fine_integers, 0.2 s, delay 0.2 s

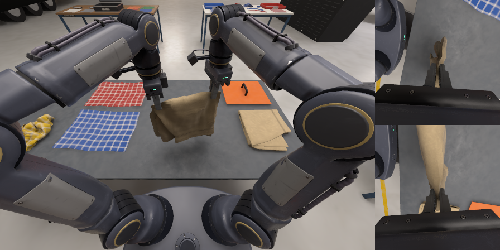R 443 -99 1144, 0 0 -100, 96 27 0, 8. L 382 107 1145, 0 0 -100, 96 27 0, 7. Base. Head 0 52. Camera 47 0 1459, 61 0 -79, 0 -100 0
44325,-9868,114392,-18982,-25000,34,771,38196,10715,114471,-19026,-24973,49,684,0,0,0,5,9087

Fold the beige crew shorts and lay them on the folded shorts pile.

41164,-10714,115188,-21607,-22752,7,434,39851,10816,115080,-21615,-22839,-3,442,-10,-19,0,-3,9085
